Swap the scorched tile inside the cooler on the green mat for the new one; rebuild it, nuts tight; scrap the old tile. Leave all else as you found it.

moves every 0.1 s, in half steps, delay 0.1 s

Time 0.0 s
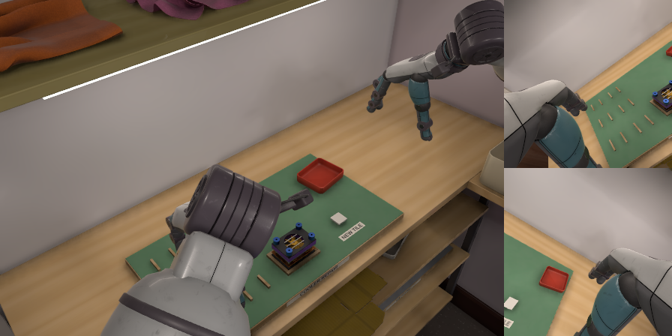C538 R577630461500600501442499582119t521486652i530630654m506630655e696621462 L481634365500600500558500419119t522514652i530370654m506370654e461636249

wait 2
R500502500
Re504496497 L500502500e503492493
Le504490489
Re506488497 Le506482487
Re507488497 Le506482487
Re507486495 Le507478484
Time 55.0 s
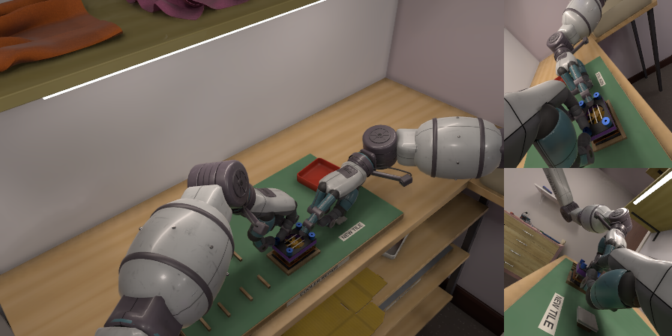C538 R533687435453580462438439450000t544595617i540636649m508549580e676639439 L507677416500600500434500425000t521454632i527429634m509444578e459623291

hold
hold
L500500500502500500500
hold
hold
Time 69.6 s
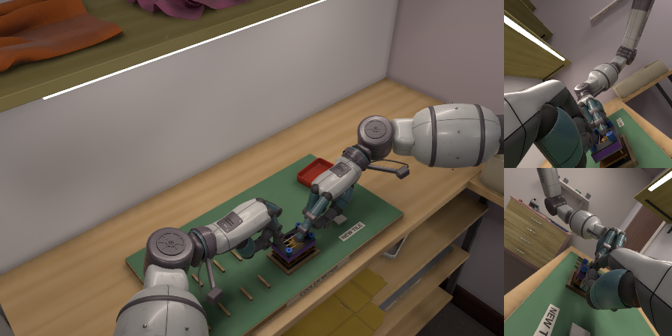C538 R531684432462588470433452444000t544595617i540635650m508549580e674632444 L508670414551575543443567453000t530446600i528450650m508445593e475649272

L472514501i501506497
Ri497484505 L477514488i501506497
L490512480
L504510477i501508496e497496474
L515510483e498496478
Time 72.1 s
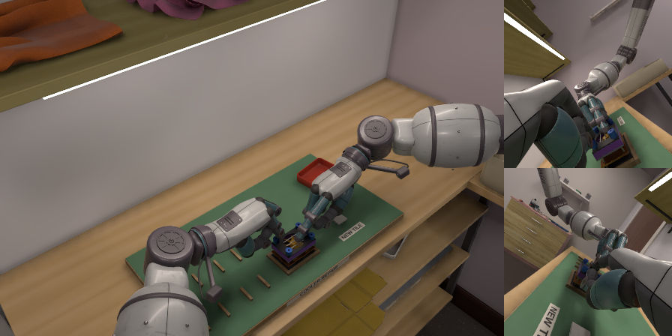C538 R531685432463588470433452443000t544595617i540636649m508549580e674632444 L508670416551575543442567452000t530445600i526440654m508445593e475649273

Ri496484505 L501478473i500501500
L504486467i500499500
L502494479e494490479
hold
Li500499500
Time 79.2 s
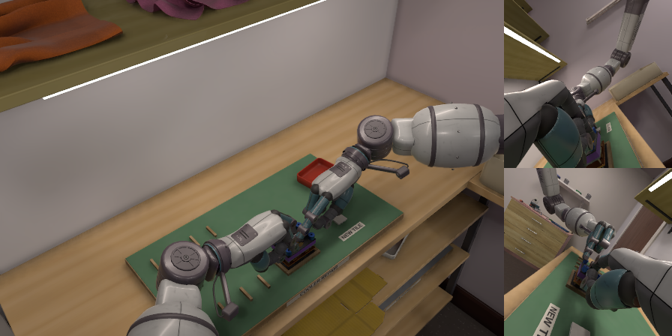C538 R531685432463588470433452443000t544595617i540636650m508549580e674632444 L515671407551575542442566452000t530447600i526442653m508445593e476648264

Li499498500
L494504509
Ri497484504 L487504517i499497500
L479504518
L472506512i499497500
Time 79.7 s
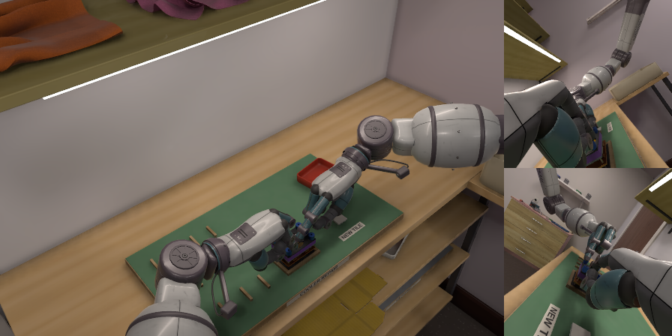C538 R531685432463588470433452443000t544595617i540635649m508549580e674632444 L514671408551575542442566452000t530446600i526440654m508445593e476649265

Ri497484505 L471504499i499497500
L477504486i499497500
L490504478i500499500
L505504475
L517502482
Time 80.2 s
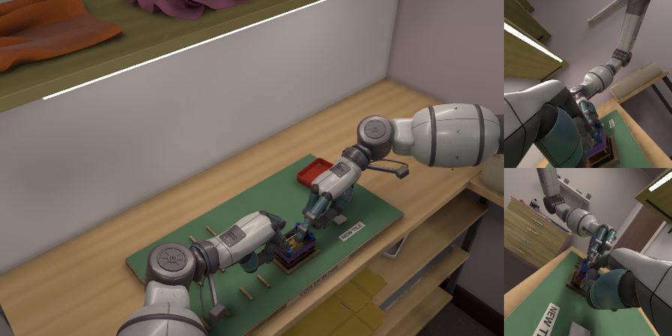C538 R531685432463588470433452443000t544595617i540636649m508549580e674632444 L510671406551575543443566452000t530446600i525437654m508445593e475648264

L523504493e500498490
L524504508i500498500e501500504
L518502519i499496501e501504516
L509504527e503506524
L493504528e499504527
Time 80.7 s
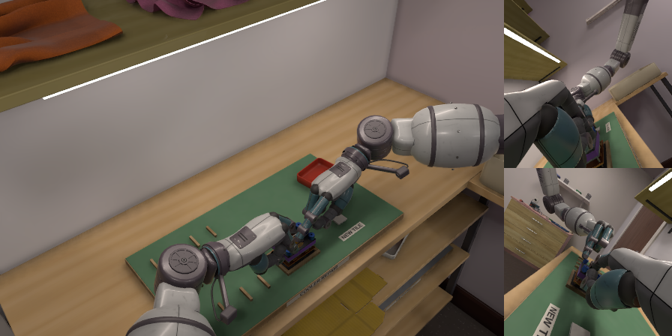C538 R531685432463588470433452443000t544595617i540636649m508549580e674632444 L515671406551575542442566452000t530446600i526439654m508445593e476648262

L480500522
L473502509i499498500
L473502495i500499500
L480502483
L491502477
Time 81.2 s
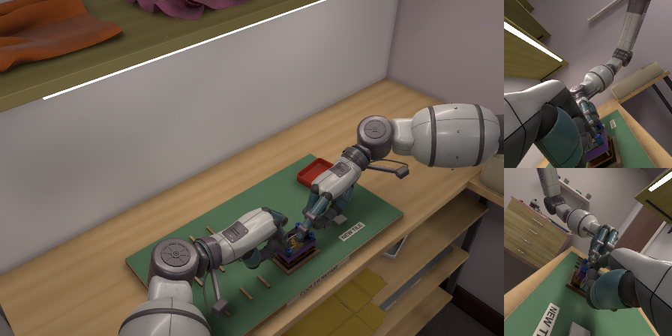C538 R531685432463588470433452443000t544595617i540636649m508549580e674632444 L510671408551575543442566452000t530446600i525438654m508445593e475648266

L506502476
L517504482i500499500
L523504493i500499500
L522504508i500499500
L518502521e499504516
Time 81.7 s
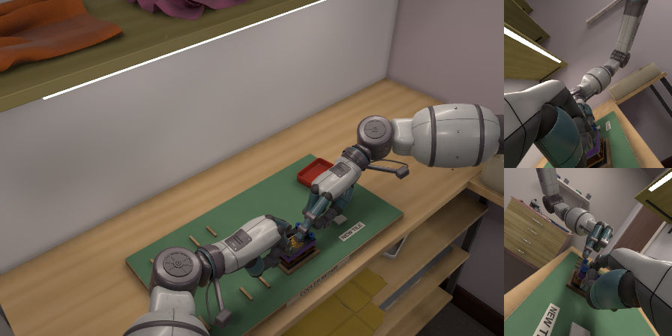C538 R531685432463588470433452443000t544595617i540636649m508549580e674632444 L513671404551575543442566452000t530446600i526440654m508445593e476648261

Ri496484505 L507502527e499502525
L493502528e499502527
L480502522i499498500e500500520
L471504510e498498509
L473502495i499498500e495496495
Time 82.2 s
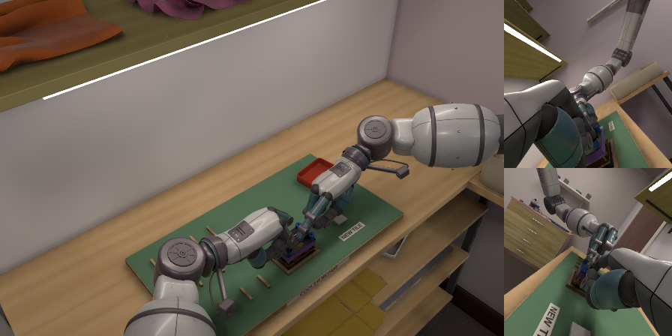C538 R531685432463588470433452443000t544595617i540636650m508549580e674632444 L513671409551575542442566452000t530446600i526439654m508445593e475649266

L479502484e497496482
L491504477e497496476
L506504476e501496475
L517504484i499498500e502498481
L524502495
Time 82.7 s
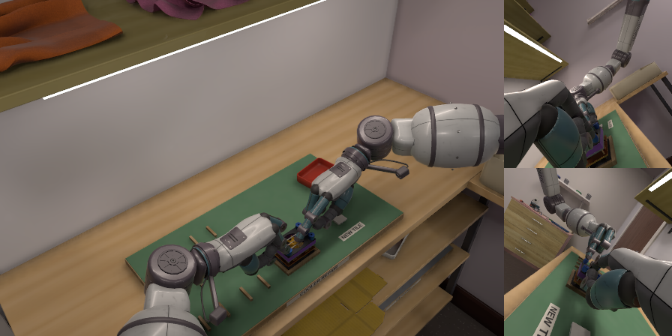C538 R531685432463588470433452443000t544595617i540636650m508549580e674632444 L511671404551575543442566452000t530446600i526439654m508445593e475648262

L524504508
L520502519i499497500
L507502527i499496501
L491502528
L486496523i499498501
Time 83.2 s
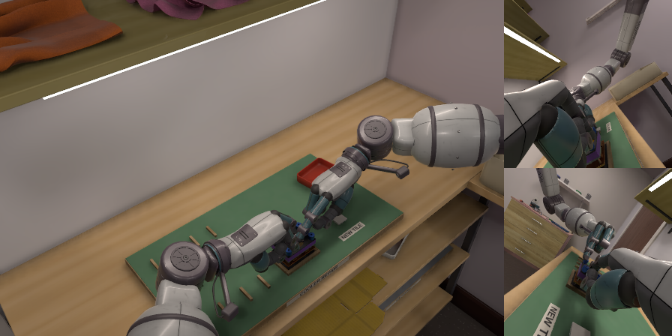C538 R531685432463588470433452443000t544595617i540636650m508549580e674632444 L515671407551575542442566452000t530446600i526439654m508445593e476649263

L488482512i500499500
L497474494i500501500
L503476473i500502499e490482467
L504488467i500503499e493486463
L502496479i500501500e496492478
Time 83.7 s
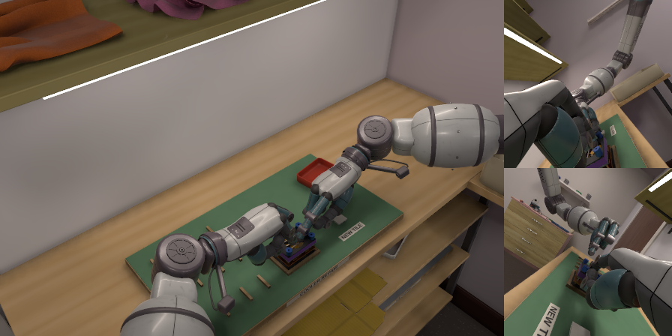C538 R531685432463588470433452443000t544595617i540636650m508549580e674632444 L514666406551575543442566452000t530445600i526440654m508445593e474647264

Li500501500
L499500504
Li500501500
hold
hold
R498500502 L485496499483500520500
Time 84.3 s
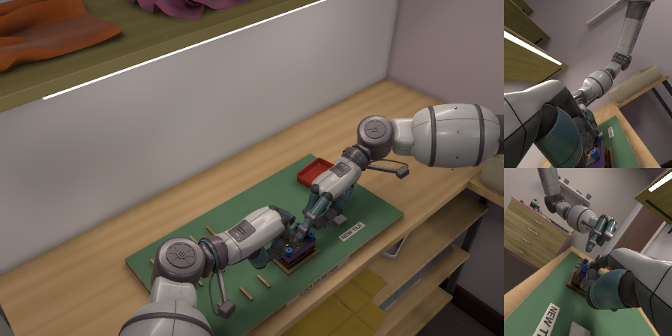C538 R531685432463588470433452443000t544595617i540636650m508549580e674632444 L514666404551575542442566452000t530445600i526440654m508445593e474646261

R501488504505502495500 L475492497467500539500
R504488509500502500500 L462482495457500553500
R511502514493500507500i498488503 L468490494459500551500
R516518517490500512500i499494501 L479492496474500534500
R515530515490500512500i500496501 L492496500489500514500
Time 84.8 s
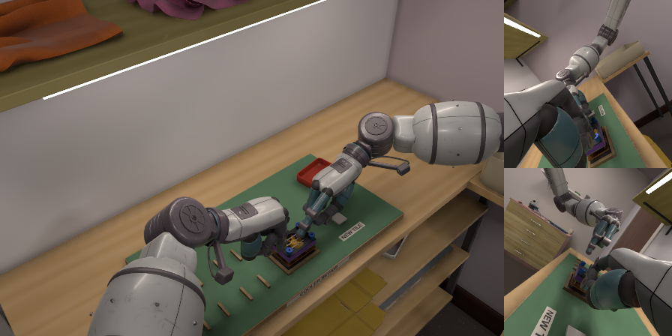C538 R531683433461586468434450444000t544595617i538627653m508549580e675633443 L507665402525594521427533440000t530445600i526440654m508445593e461629267

R510540510493500507500i500496501e501522485
R505540505i500493502 L498500500
R503530504
Ri500486505
Ri500483506
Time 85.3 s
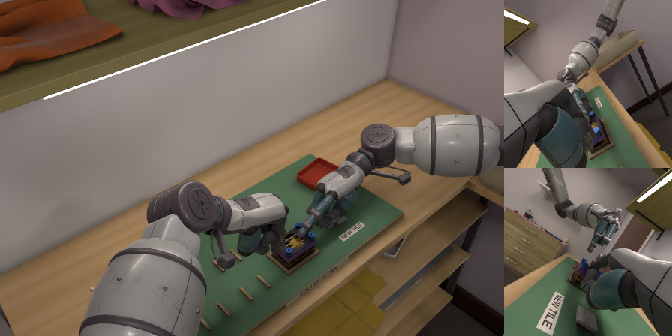C538 R532688435455581463438442447000t544595617i539642647m508549580e675638440 L506664402519597517426525438000t530445600i526440654m508445593e460626269

R505514503i500482506
hold
Ri499480507
Ri499479507
Ri499478507 L502502502
Ri499477507
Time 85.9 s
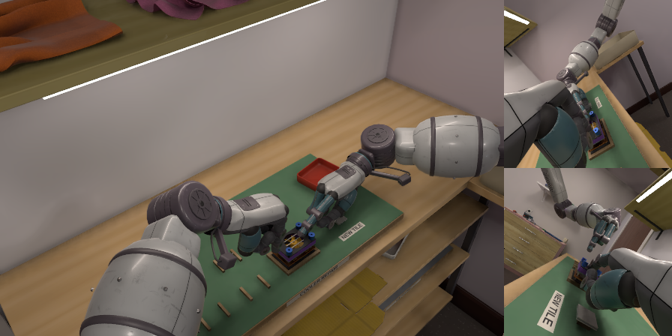C538 R532688435455581463438441448000t544595617i540642647m508549580e675638440 L506664402519597517426525438000t530445600i526440654m508445593e460626269

Ri499476507
Ri499475508
Ri498474507
Ri498473508
Ri498472508 L501500504t500499502i500497501
Ri498471508 Lt499501519i498480504
Ri498470507 Lt496521545i496455504
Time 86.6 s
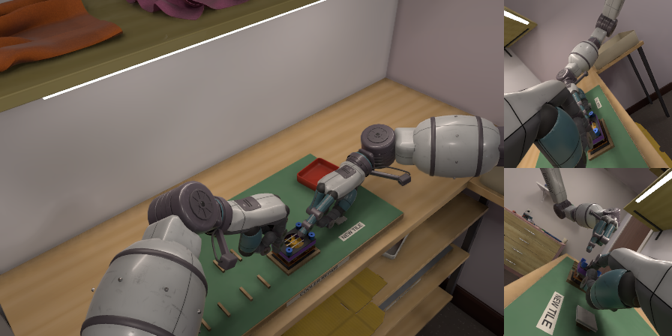C538 R532687435454581463438441448000t544595617i541640648m508549580e675638440 L506664402519597517426525438000t530445601i526438654m508445593e460627269

Ri498470507 Lt492556551i496442500
Ri498470507 Lt494563533
Ri497470507 Lt496547510i499467494
Ri497470507 Lt499523497
Ri497469507
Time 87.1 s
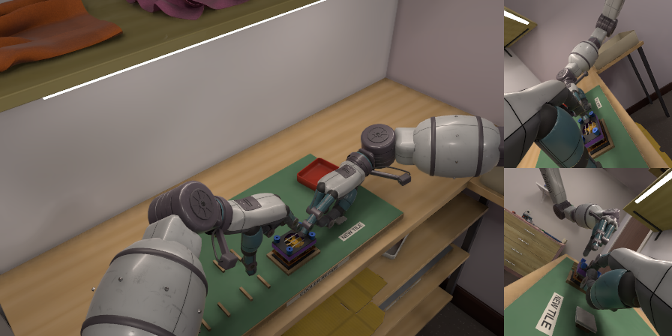C538 R532687435454580462438441448000t544595617i540638649m508549580e675638440 L506664402519597517426525438076t522507654i521377655m508445593e460627269

hold
Ri497468507 L503504506498510502500t500494501i500504501
L511512512496532509500t500489501i500508501
Ri497468507 L518520521495554515500t500487501i500511501e500498592
Ri498468507 L521522524494562520500t499488500i500508499
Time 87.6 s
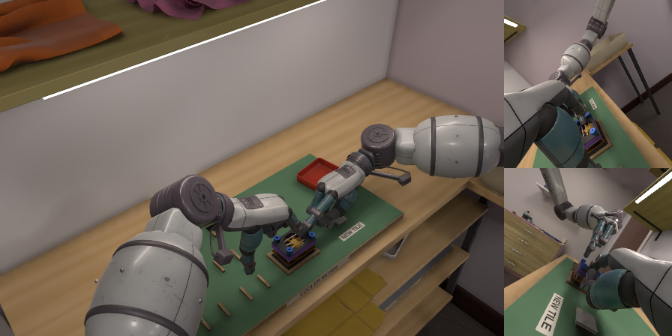C538 R532687434454580462438441448000t544595617i540638649m508549580e675638440 L508666402518598513417522449071t522505653i522382656m508445593e460627273

Ri498467507 L523522524494564520500t499489500i500505498
L525522522494564520500t500489500i500505499
L525520522494564520500t501490497i500507500
Ri497466507 L522520520494562520500t501489490i500509497
L518518519493552518500t502489484i501511491e515482587
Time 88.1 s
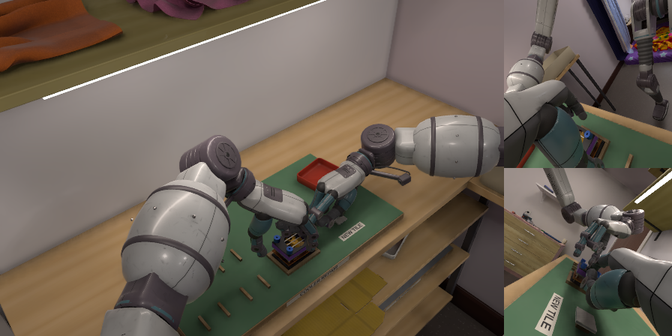C538 R532687435454580462438440449000t544595617i541637649m508549580e675638439 L513671407506600503400506499048t522487652i522393655m508445593e462626299

L511510512496530511500t502491483i502510485
L503502506t501493489i502509484
Ri496465507 Lt500493495i502509489
Lt500491498i502509495
Lt500490500i501510499
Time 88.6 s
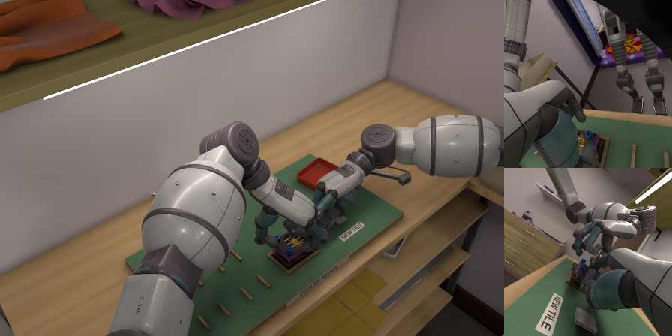C538 R532687435454580462438440449000t544595617i540637649m508549580e675638439 L514673408500600500402500517025t524473634i525410636m508445593e464624311

Lt501494500i501505500
Lt500499500i500505500
Li500504500
Ri497465507 Lt500501500
Lt500498500i500502500
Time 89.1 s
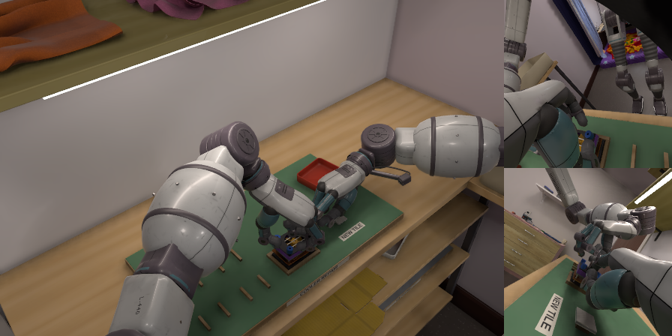C538 R532687435454580462438440449000t544595617i540637649m508549580e675638439 L514673408500600500402500517014t524467633i526419635m508445593e464624311

Lt500500499
Lt501497498i501504498m501500498
Lt500498500i500501500m501500500
Ri497465506 Lt500499500i500502499m500500499
L499502504t500499501i500498501m500500501
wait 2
L501502504
hold
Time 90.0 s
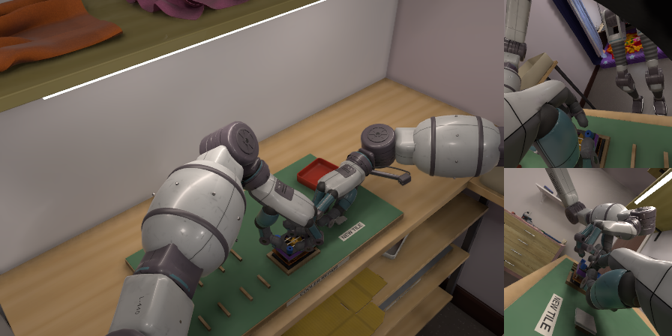C538 R532687435454580462439440449000t544595617i540636650m508549580e675638439 L514673408500600500402500517010t524464633i526420635m509445593e464624311

hold
R507514505
R507504505
R507496505
R505492505
R505490505
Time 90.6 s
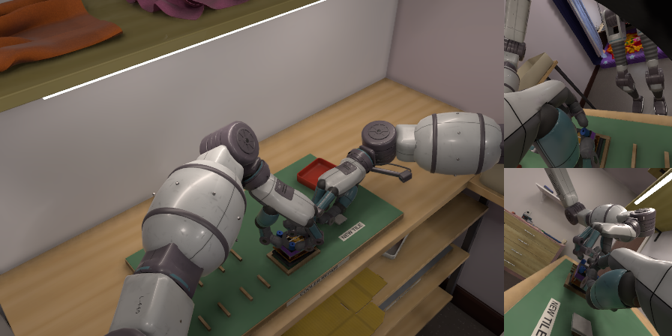C538 R532684435454581462438441448000t544595617i540628652m508549580e676637440 L514673409500600500402500517011t524464633i526420635m509445593e464624311

R505488505
R505494505i497479503
Ri498485501
Ri499493501 Li499500500
Ri499495500
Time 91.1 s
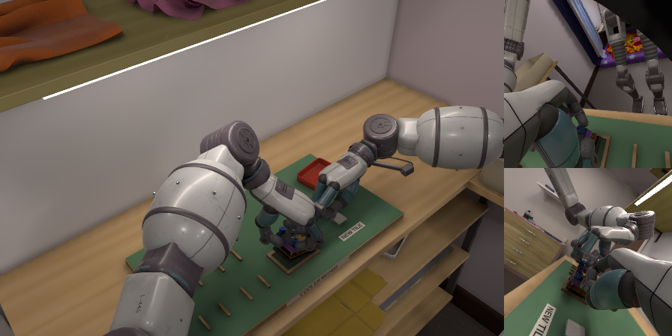C538 R533681435455582463438442447000t544595617i538611655m508549580e677635441 L515673409500600500402500517011t524464633i526420635m509445593e464624311

Ri499500500
Ri499502500 L500502500
R500506500i500504500 L502502498
Ri500506499 L503502495i500501499
Ri500507499 L505500493
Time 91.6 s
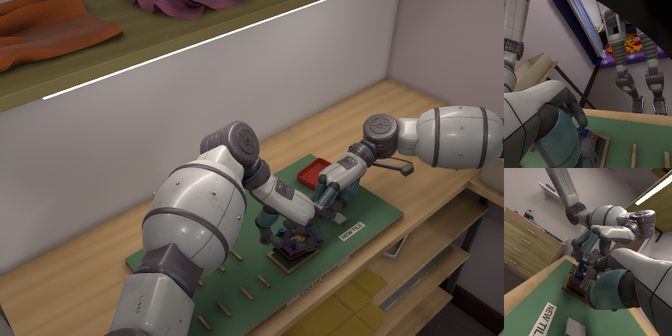C538 R533682435456582464438443447000t544595617i538617655m508549580e677635441 L515673408500600500402499517011t525464633i526420636m509445593e464624311

Ri500508498 L503492493
Ri501512497 L501482494
R500502498i502512496 L498474498
R497500496i502510497 L499474504i500500501
R495500495i501506498 L499480506
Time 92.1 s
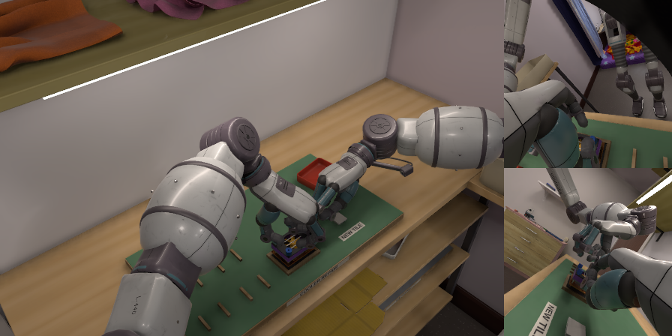C538 R533682435456582464437443447000t544595617i539632651m508549580e676635441 L515669407499600500401499517010t525464633i526421635m509445593e463623310

R495498495
R495500495
R495500493
R495500493
R495502495
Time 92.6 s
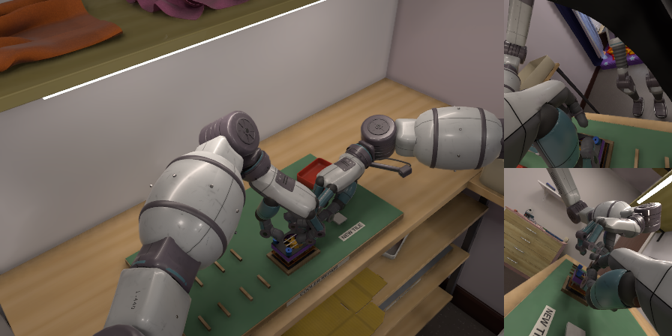C538 R532682434456582464437443447000t544595617i540636650m508549580e676635441 L515667408500600500402500517010t525464633i526420636m509445593e463622311

R495502495
R495502495
hold
R498500498
L500500500
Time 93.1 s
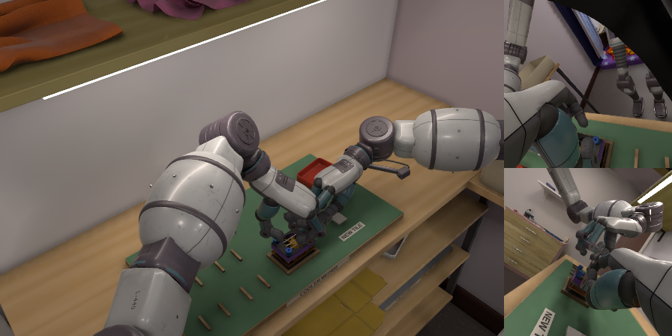C538 R530682433456582464437443447000t544595617i540636650m508549580e675636441 L515667408500600500402500517010t525464633i526420636m509445593e463622311

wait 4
L500500498
hold
L500500498
hold
hold
R510508508 L498524502
R517514515e510496500 L497542505
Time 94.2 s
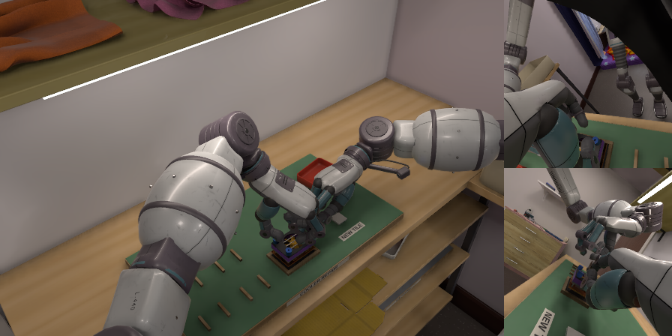C538 R530682433456582464437443447000t544595617i540636650m508549580e675636441 L515667408500600500402500517010t525464633i526420636m509445593e463622310

R515524515e508500498 L498540502
R506528509e499506496
R502532502
R500530500
R500524500
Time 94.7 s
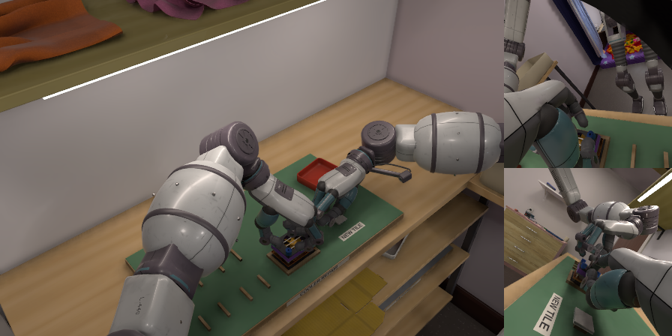C538 R533687435456582464438443447000t544595617i540639648m508549580e676637440 L514673408500600500402500517010t525464633i526420636m509445593e464624310

hold
Ri500493503
Ri500492503
Ri500491504
Ri500487505
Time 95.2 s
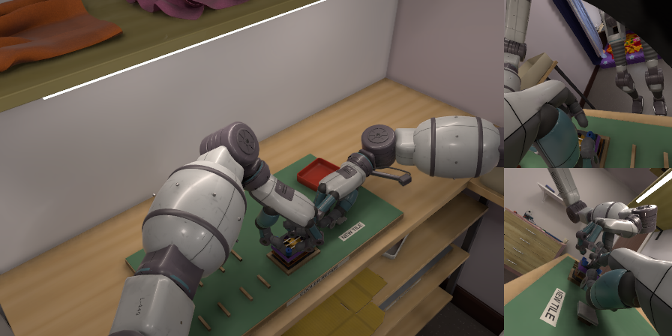C538 R533689436455581462438441448000t544595617i541645646m508549580e675639439 L514673408500600500402500517010t525464633i526420636m509445593e464624310

Ri499485506
Ri499484506 L498500502
Ri499483506
Ri499482507
Ri499482507 L498500500
Ri499484506
R500514498i499482506
Ri499480506 L498508502
Ri499480507 L498522502500502500500
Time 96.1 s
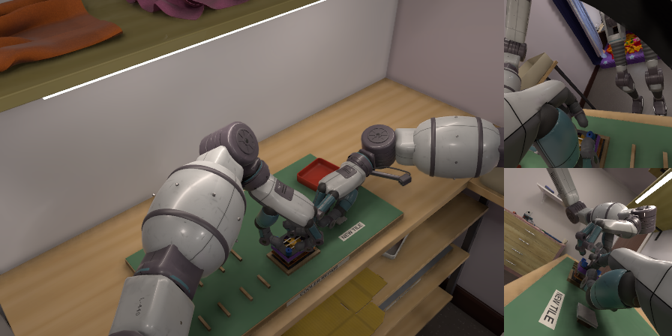C538 R533688435454580462439440448000t544595617i541641647m508549580e675639439 L514673408500600500402500517010t525464633i526420636m509445593e464624310

R500514498507500495500i499479507 L498528500
Ri498479507 L500518500500502500500
Ri498477507 L498504502
hold
Ri498477507
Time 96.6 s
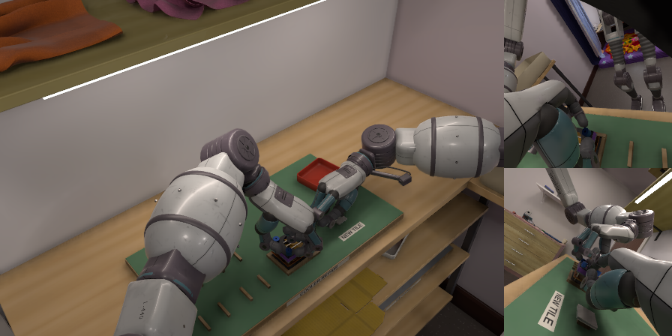C538 R533688435454580462438440448000t544595617i541639648m508549580e675639439 L514677408500600500402500519010t525464633i526420636m509445593e465626310

R500518500i498476506
hold
Ri498476506 L498502502
Ri498476507
Ri498475507
hold
Ri497474507
hold
Lt499499500i500502500
Ri497473507 Lt500495500i501505500
Li501505500
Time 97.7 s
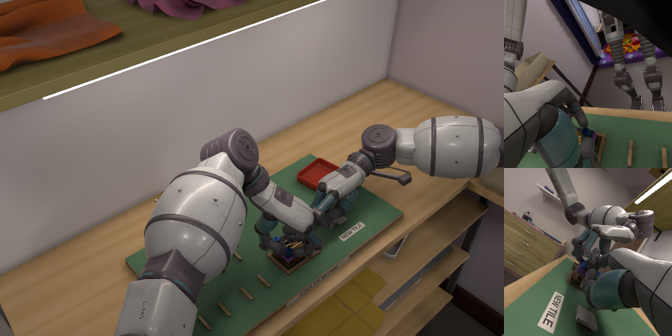C538 R533687435454580462439440448000t544595617i540638649m508549580e675639439 L514677408500600500402499519010t524464633i526421636m509445593e465626311

Lt500496500i501505500
Lt500498500i501505500
Ri497473506 Lt500498500i500501500
Ri497472506 Lt500497500
Lt500496500
Lt500496500
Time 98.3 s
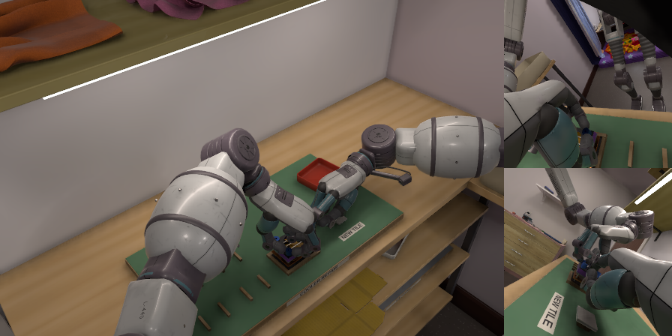C538 R533687435454580462439440448000t544595617i540637649m508549580e675639439 L514677408499600500402499519001t524457633i527426636m509445593e465626311

Lt500498499i500505498m500500499
Lt501492495i502512494m500500496
Ri498473506 Lt502485491i503518490
Lt503483490i504518489m500500496
Lt502483491i504519489m500500496
Ri497473507 Lm500500496
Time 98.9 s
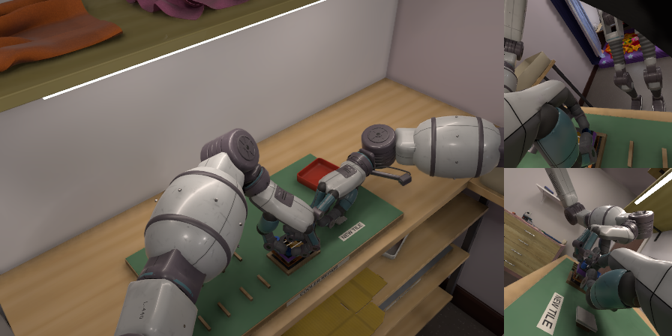C538 R533687435454580462439440449000t544595617i540636649m508549580e675639439 L514677408500600500402500519000t524455632i527427635m509445589e465626311

Lm500500496
Lm500500496
hold
Ri497472506 L499502504500490500500m500500496e494496491
L497502505500470500500e490498471
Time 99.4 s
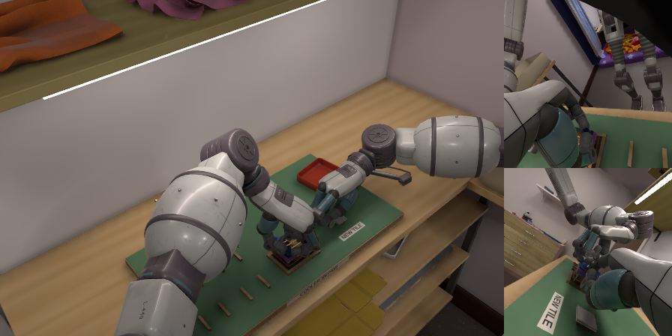C538 R533687435454580462439440448000t544595617i540637650m508549580e675639439 L514677408500600500402500518000t524455633i527427636m509445583e465626311

L496502503500452500500
L494502503500446500500m500499498
Ri498473506 L494502503500444500500
L494502503500444500500
L494502503500456500500
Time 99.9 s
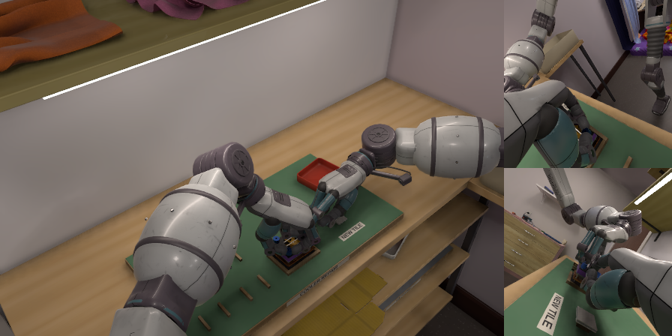C538 R533687435454580462439440449000t544595617i540636650m508549580e675639439 L514677408500600500403499478000t524455632i527427636m509444579e463627301

hold
hold
L497502505502498500500
hold
hold
